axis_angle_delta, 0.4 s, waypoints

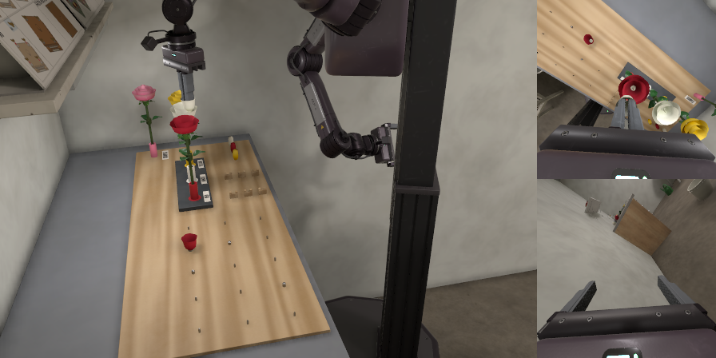R -102 -290 884, -82 -55 -18, -21 57 -79, 110. L 453 180 1184, 0 1 -100, 80 -60 0, 5. Base. Camera 13 1258 1552, 20 -86 -46, -98 -21 -4

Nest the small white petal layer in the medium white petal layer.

right position: 0.0 0.0 0.0
left position: 4.6 -8.4 0.8; rotation: -0.97 -0.23 0.05 0.4; gripper: 0.9
base: 0.0 0.0 0.0
